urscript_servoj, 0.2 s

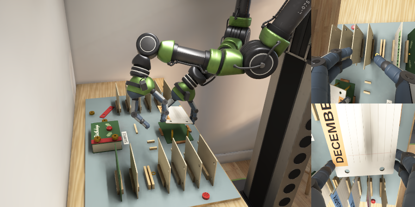R joints -45 -4 95 142 58 57, 438 37 941, 15 2 -99, -99 0 -15, 104, tips 0 -60 145, 12 61 147, -12 61 147. L joints -18 19 81 151 85 3, 562 175 1037, -30 48 -83, 95 3 -32, 40, tips 0 29 146, 12 -28 147, -12 -28 147. Torso joints 817. Base. Camera 726 867 1484, -21 -85 -48, -97 23 1
servoj([-0.7895, -0.0616, 1.6533, 2.4768, 1.0171, 0.9863]) # right
rq_move(45) # right
set_thumb([0.000, -0.060, 0.145]) # right
set_index([0.012, 0.061, 0.147]) # right
set_middle([-0.012, 0.061, 0.147]) # right
servoj([-0.3137, 0.3390, 1.4192, 2.6312, 1.4876, 0.0604]) # left
rq_move(175) # left
set_thumb([0.000, 0.029, 0.146]) # left
set_index([0.012, -0.028, 0.147]) # left
set_middle([-0.012, -0.028, 0.147]) # left
set_torso([0.817])
set_base([0.000, 0.000, 0.0000])

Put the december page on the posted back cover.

servoj([-0.7281, -0.0617, 1.6224, 2.6082, 1.0451, 0.8792]) # right
rq_move(74) # right
set_thumb([0.000, -0.044, 0.147]) # right
set_index([0.012, 0.048, 0.148]) # right
set_middle([-0.012, 0.047, 0.148]) # right
servoj([-0.2909, 0.2478, 1.5193, 2.6245, 1.3760, 0.0702]) # left
rq_move(174) # left
set_base([0.000, 0.000, 0.0001])
